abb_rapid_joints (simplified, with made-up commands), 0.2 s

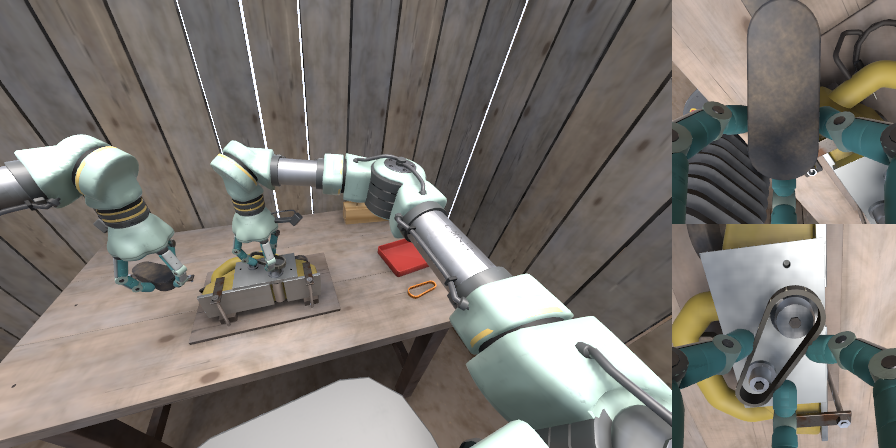R joints 97 11 -88 80 -123 116 74, 537 -9 165, 1 0 -100, -73 69 -1, 37, tips 0 -30 147, 20 13 145, -21 13 145. L joints 111 34 -105 93 -107 105 13, 525 185 195, 0 1 -100, 99 -17 -1, 42, tips 0 29 146, 26 -15 146, -24 -14 145. Torso joints 331. Base. Head -21 36. Camera 109 -30 561, 75 -29 -59, -36 -93 0
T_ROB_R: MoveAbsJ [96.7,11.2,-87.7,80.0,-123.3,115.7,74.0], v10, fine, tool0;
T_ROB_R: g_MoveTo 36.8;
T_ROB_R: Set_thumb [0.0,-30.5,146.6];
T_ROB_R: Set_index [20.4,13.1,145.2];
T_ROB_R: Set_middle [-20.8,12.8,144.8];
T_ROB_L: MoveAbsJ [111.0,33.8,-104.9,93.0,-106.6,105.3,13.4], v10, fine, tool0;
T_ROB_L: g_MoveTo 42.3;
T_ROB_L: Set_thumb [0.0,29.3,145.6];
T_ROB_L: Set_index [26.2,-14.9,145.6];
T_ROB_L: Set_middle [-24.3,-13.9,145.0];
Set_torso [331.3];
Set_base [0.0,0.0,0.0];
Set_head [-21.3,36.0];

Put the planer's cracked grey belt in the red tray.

T_ROB_R: MoveAbsJ [98.8,19.2,-88.8,85.1,-121.3,115.8,66.1], v300, fine, tool0;
T_ROB_R: g_MoveTo 21.4;
T_ROB_R: Set_thumb [0.0,-19.8,143.5];
T_ROB_R: Set_index [19.0,6.2,143.8];
T_ROB_R: Set_middle [-19.3,7.0,143.5];
T_ROB_L: MoveAbsJ [111.0,33.6,-104.9,92.9,-106.6,105.3,13.4], v10, fine, tool0;
T_ROB_L: g_MoveTo 27.4;
T_ROB_L: Set_thumb [0.0,-0.2,131.0];
T_ROB_L: Set_index [-9.7,9.1,119.7];
T_ROB_L: Set_middle [6.8,5.0,126.0];
Set_base [0.0,-0.1,0.0];
